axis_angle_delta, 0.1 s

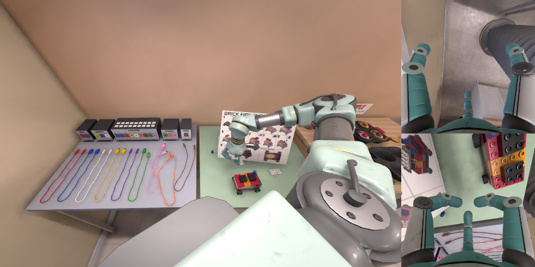R 349 -402 121, -4 -5 -100, -30 95 -4, 25, tips 0 -20 132, 18 10 133, -18 10 133. L 270 407 429, 0 0 -100, 25 -97 0, 142, tips 0 82 147, 71 -41 147, -71 -41 147. Base. Head -31 45. Camera 94 -42 724, 60 -36 -71, -51 -86 0

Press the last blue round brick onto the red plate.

right position: 6.8 3.8 -0.2; rotation: -0.52 0.39 -0.76 3.8; gripper: 2.5; thumb: 0.0 0.0 0.0; index: 0.0 0.0 0.0; middle: 0.0 0.0 0.0
left position: 0.0 0.0 0.0; rotation: -0.91 -0.42 0.04 0.1
base: 0.0 0.0 0.0
